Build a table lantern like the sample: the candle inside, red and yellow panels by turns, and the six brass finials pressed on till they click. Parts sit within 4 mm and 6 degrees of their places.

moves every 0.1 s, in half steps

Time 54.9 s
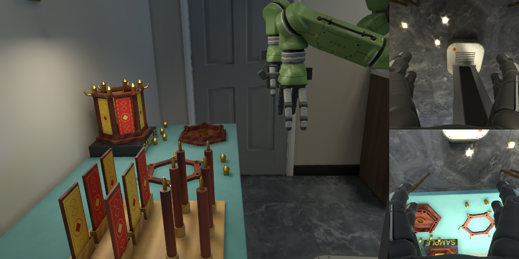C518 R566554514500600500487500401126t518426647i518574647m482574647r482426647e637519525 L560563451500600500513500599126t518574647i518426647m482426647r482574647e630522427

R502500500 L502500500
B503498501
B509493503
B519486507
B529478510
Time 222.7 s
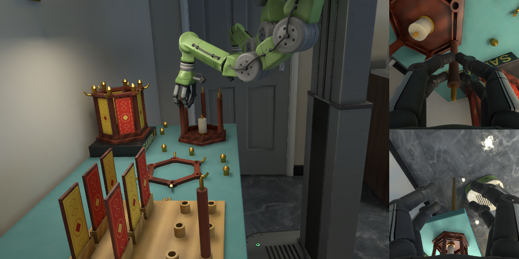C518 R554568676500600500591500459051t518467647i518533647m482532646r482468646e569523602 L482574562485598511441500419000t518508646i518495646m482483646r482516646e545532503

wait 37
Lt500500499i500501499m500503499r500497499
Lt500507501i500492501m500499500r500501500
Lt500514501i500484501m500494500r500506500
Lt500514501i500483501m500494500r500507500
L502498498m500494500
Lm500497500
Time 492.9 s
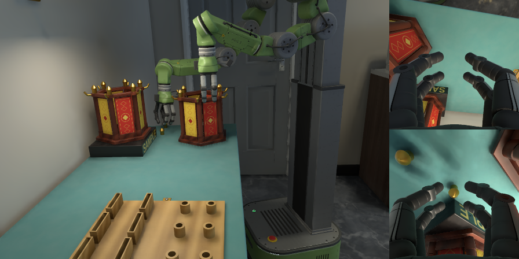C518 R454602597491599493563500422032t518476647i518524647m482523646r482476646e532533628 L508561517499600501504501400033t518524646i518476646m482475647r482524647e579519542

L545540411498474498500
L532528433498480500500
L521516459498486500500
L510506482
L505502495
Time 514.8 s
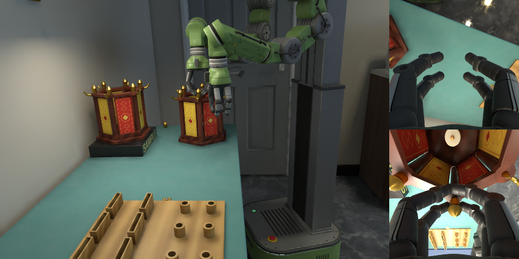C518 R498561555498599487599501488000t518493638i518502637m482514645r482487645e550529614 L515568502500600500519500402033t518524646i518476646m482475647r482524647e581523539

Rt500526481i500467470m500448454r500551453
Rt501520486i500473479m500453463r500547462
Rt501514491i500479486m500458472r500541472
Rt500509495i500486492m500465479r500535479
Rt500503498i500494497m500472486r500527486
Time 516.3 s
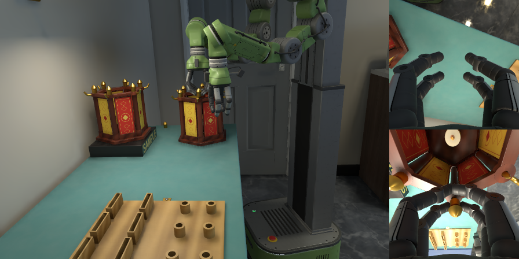C518 R498561555498599487599501488000t518493638i518503638m482514645r482488644e550529614 L515568502500600500519500402033t518524646i518476646m482475647r482524647e581523539

Rt500509494i500485491m500464478r500534479
Rt500503498i500493497m500472485r500527486
Rt500497501i500502502m500480492r500519492
Rt500491504i500511506m500490497r500509497
Rt500487506i500518508m500498500r500502500
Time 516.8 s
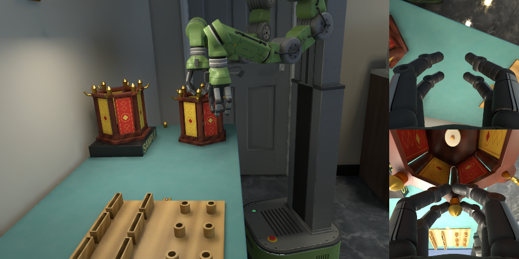C518 R498561555498599487599501488005t518487641i518508642m482516646r482487646e550529614 L515568502500600500519500402033t518524646i518476646m482475647r482524647e581523539

Rt500498501i500503502m500485494r500514494
Rt500522488i500472481m500461475r500538475
Rt500540471i500451454m500446450r500553450
Rt500535473i500457456m500445445r500554445
Rt500527480i500465468m500448452r500552452
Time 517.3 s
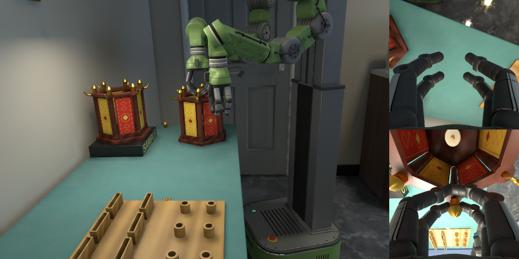C518 R498561555498599487599501488000t518494638i518502637m482514645r482488644e550529614 L515568502500600500519500402033t518524646i518476646m482475647r482524647e581523539

Rt500522485i500471477m500452461r500547461
Rt500516490i500477484m500457470r500542470
Rt500510493i500484490m500463477r500536477
Rt500504498i500492496m500471485r500529485
Rt500498501i500500501m500479491r500521491
Rt500493503i500509505m500488496r500512496
Rt500487505i500518508m500498500r500502500
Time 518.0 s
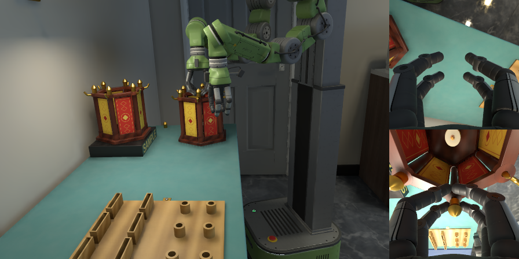C518 R498561555498599487599501488003t518488641i518507641m482515646r482487646e550529614 L515568502500600500519500402033t518524646i518476646m482475647r482524647e581523539

Rt500493503i500511505m500492497r500508497
Rt500516491i500479486m500465479r500534479
Rt500537475i500454459m500448456r500551455
Rt500538471i500453452m500445446r500554445
Rt500525481i500467470m500448453r500551452
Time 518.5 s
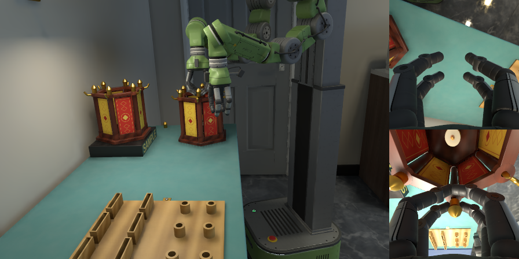C518 R498561555498599487599501488000t518494638i518502636m482514645r482488644e550529614 L515568502500600500519500402033t518524646i518476646m482475647r482524647e581523539

Rt500520487i500473480m500453463r500547463
Rt501514491i500479487m500458471r500541472
Rt501508495i500486492m500464478r500534479
Rt500502498i500494497m500472485r500527486
Rt500496502i500502502m500481492r500519492
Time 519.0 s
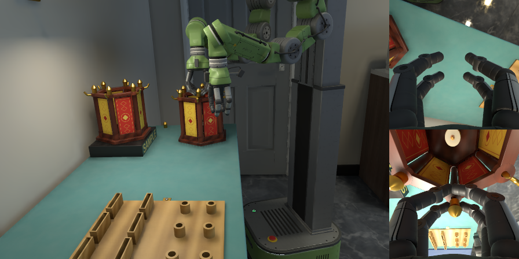C518 R498561555498599487599501488000t518491639i518503638m482514645r482487645e550529614 L515568502500600500519500402033t518524646i518476646m482475647r482524647e581523539

Rt500491504i500511506m500490497r500510497
Rt500487506i500518509m500498500r500502500
Rt500492504i500512506m500496499r500504499
Rt500504499i500496498m500486494r500514494
Rt500513496i500483492m500480491r500520491
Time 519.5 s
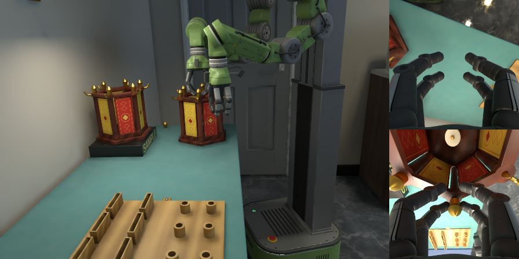C518 R498561555498599487599501488013t518484643i518513644m482515646r482486646e550529614 L515568502500600500519500402033t518524646i518476646m482475647r482524647e581523539

Rt500512497i500485494m500482492r500518492
Ri500492497r500517492
Rt500502500i500499500m500484493r500516493
Rt500496502i500506503m500492497r500508497
Rt500492503i500511505m500497499r500502499
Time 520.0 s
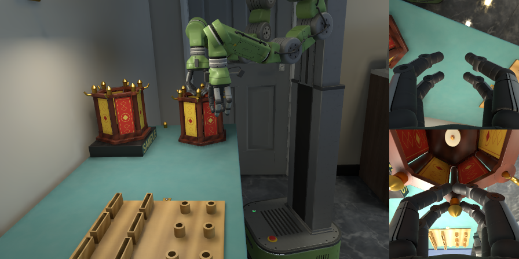C518 R498561555498599487599501488001t518490642i518507642m482516646r482487646e550529614 L515568502500600500519500402033t518524646i518476646m482475647r482524647e581523539

Rt500494503i500508504m500495499r500504499
Rt500502500i500498500m500489496r500511496
Rt500508498i500490496m500484494r500516494
Ri500489496
Ri500493497m500485494r500515494
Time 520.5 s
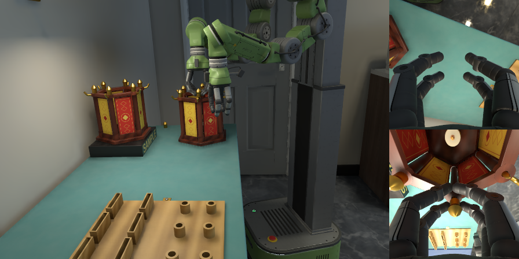C518 R498561555498599487599501488000t518491643i518505642m482515646r482487646e550529614 L515568502500600500519500402033t518524646i518476646m482475647r482524647e581523539

Ri500497499r500514494
R502496502t500497501i500505502m500493497r500506497
R502492502t500494502i500509503m500497499r500502499
R502486502t500496502i500506502m500496498r500504498
R504482503t500502500i500498499m500490496r500511496
R504482503t500508498i500490496m500485494r500515494
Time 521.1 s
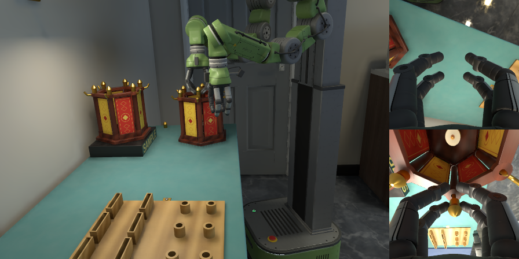C518 R498559555498599487599501488007t518488645i518511644m482515646r482486646e550527614 L515568502500600500519500402033t518524646i518476646m482475647r482524647e581523539

R502484502r500515494
R502486502t500504498i500494498
Rt500501499i500498499m500488495r500512495
Rt500494502i500508503m500498499r500502499
hold
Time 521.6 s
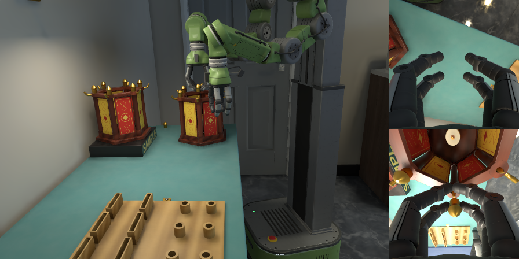C518 R498557555498599487599501488000t518491644i518506642m482515646r482486646e549526614 L515568502500600500519500402033t518524646i518476646m482475647r482524647e581523539

Rt500496502i500506503m500496499r500504499
R502500502t500503498i500496498m500489496r500511496
R502506502t500508497i500489496m500485494r500515494
R501510504t500507497m500485494
R499512504i500494497
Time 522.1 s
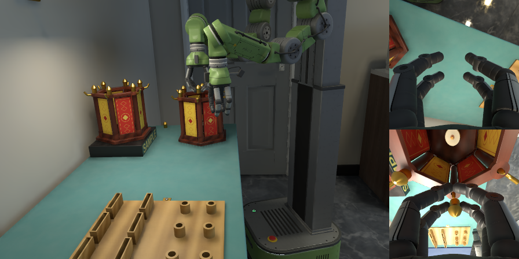C518 R498558555498599487599501488000t518492643i518505642m482515646r482487645e549527614 L515568502500600500519500402033t518524646i518476646m482475647r482524647e581523539

R499514504t500501499i500498499m500487495r500512495
R502514502t500494502i500508503m500497499r500502499
R502514502
R502516502t500496502i500506502m500496499r500504499
R502514502t500503499i500496498m500490496r500511496
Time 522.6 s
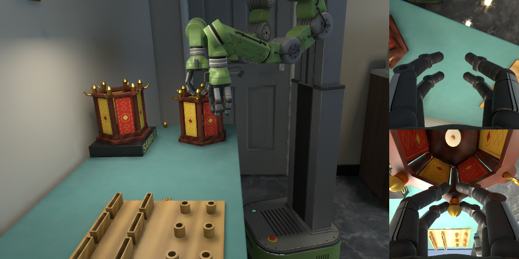C518 R498562555498599487599501488009t518487645i518511645m482516646r482485646e550529614 L515568502500600500519500402033t518524646i518476646m482475647r482524647e581523539

R501508504t500508497i500489495m500485494r500516494
Rt500507497i500490496r500515494
hold
Rt500501500i500499500m500487496r500512496
Rt500499501i500501501m500490497r500509497
Rt500494501i500507502m500496498r500503498
Rt500489502i500514503m500504500r500495500
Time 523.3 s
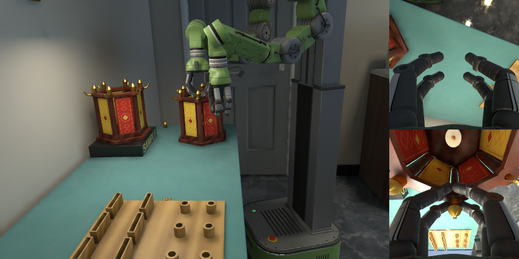C518 R498563556498599487599501488000t518490644i518506643m482515646r482486646e550530615 L515568502500600500519500402033t518524646i518476646m482475647r482524647e581523539

Rt500487503i500516504m500508501r500491501
Rm500508501r500491501
Rt500495501r500494501
Ri500503500m500502500
hold
Ri500501500
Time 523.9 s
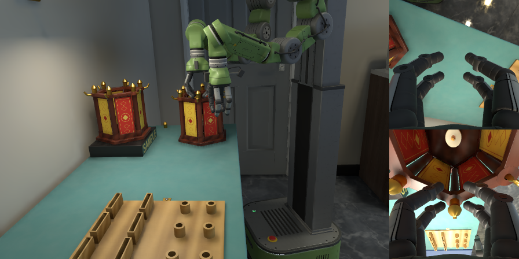C518 R498563556498599487599501488030t518477647i518523647m482523646r482477647e550530615 L515568502500600500519500402033t518524646i518476646m482475647r482524647e581523539

hold
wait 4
R502494502
R504478503
R504466503
R504460503
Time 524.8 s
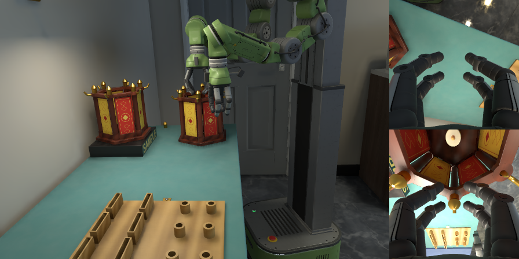C518 R498559556498599487599501488030t518477647i518523647m482523646r482477647e550528614 L515568502500600500519500402033t518524646i518476646m482475647r482524647e581523539

R504466503
R504478503
Re498484500
hold
R502500502t500505500i500496500m500496500r500505500
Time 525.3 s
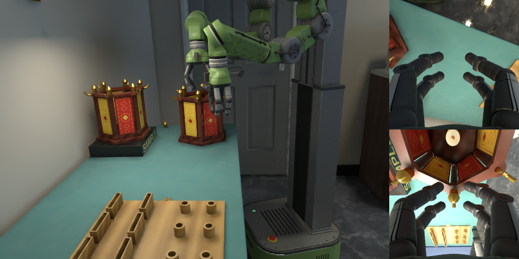C518 R498555556498599487599501488030t518477647i518523647m482523646r482477647e549525614 L515568502500600500519500402033t518524646i518476646m482475647r482524647e581523539

Ri500495500m500495500
Rt500505500i500495500r500506500
Rt500505500i500495500m500495500r500506500
Rt500505500i500495500m500495500r500506500
Rt500505500i500495500m500495500r500506500
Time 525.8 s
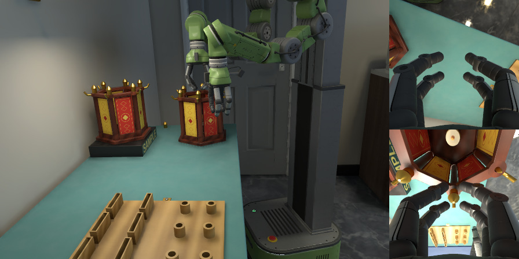C518 R498555556498599487599501488014t518486647i518516647m482516647r482485647e549525614 L515568502500600500519500402033t518524646i518476646m482475647r482524647e581523539

Rt500505500i500495500m500495500r500506500
Rt500505500i500495500m500495500r500506500
Rt500505500i500495500m500495500r500506500
Rt500505500i500495500m500495500r500506500
Rt500505500i500495500m500495500
